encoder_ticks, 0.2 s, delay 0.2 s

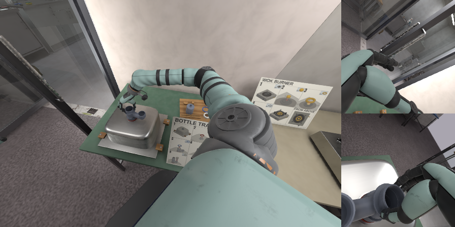R joints 56 61 -59 90 109 -57 -14, 518 -208 222, 0 -1 -100, 49 87 -1, 41, tips 12 12 104, 18 64 105, 2 68 106. L joints 15 33 -6 131 47 -53 131, 479 150 433, 43 -90 10, -88 -39 27, 81, tips 13 10 103, 18 -89 104, 3 -89 105. Torso joints 324. Base. Head -46 49. Camera 71 -56 709, 42 -47 -78, -72 -70 4
2689,2738,1373,3072,3294,1398,1893,41,12,12,104,18,64,105,2,68,106,2221,2424,1975,3541,2584,1439,3535,81,13,10,103,18,-89,104,3,-89,105,324,0,0,2048,1525,2604

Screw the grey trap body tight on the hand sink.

2688,2743,1331,3256,2778,1268,2889,27,14,36,99,17,49,102,4,56,103,2222,2423,1975,3542,2584,1437,3537,81,13,10,103,18,-89,104,3,-89,105,324,0,0,2048,1526,2603
